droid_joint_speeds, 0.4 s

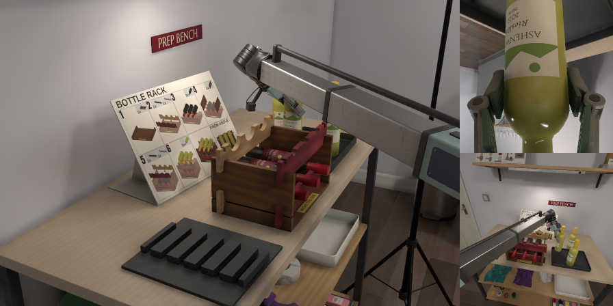R joints 31 95 253 253 -44 -101 93, 775 -611 170, -45 -52 -72, 76 -65 -1, 59. Torso joints 612. Camera 244 817 642, 43 -82 -38, -88 -47 0

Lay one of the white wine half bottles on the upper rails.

[0.08, 0.18, 0.018, 0.018, 0.60, -0.23, 0.26, 0.49, 0.000]
